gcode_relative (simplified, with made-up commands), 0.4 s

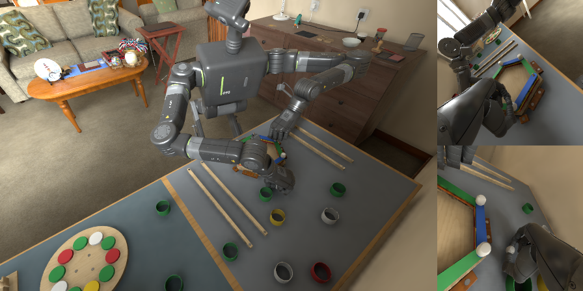R 602 -18 -2, 0 0 -100, 33 94 0, 5, tips 18 32 106, 18 60 108, 7 45 62, -10 43 56, -22 42 51. L 413 73 46, 1 -1 -100, -35 94 -1, 0, tips 17 -37 103, 20 -49 104, 6 -44 65, -10 -41 58, -21 -41 52. Base. Camera 940 -333 637, -68 20 -70, 31 95 -3

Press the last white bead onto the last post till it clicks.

T1 G91 G1 X0.6 Y-0.2 Z-0.5 A0.0 B0.0 C0.0 S0.0
T2 G91 G1 X2.4 Y-0.7 Z12.6 A-0.6 B-0.5 C0.1 S0.0
T2 M100 (thumb) -0.1 -1.4 -0.7
T2 M100 (index) -0.3 1.3 -0.8
T2 M100 (middle) 0.0 -1.0 -0.9
T2 M100 (ring) -0.9 -1.1 -1.4
T2 M100 (little) -0.2 -1.5 -1.5
